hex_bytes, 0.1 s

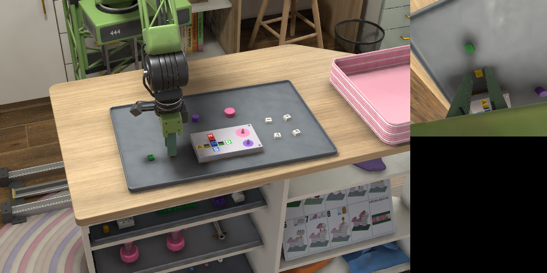R -91 979 1159, 0 100 0, -21 0 98, 27. Base. Camera 1004, 0 63 78, 100 0 0

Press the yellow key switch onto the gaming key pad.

80080183F800800800C6B800800800
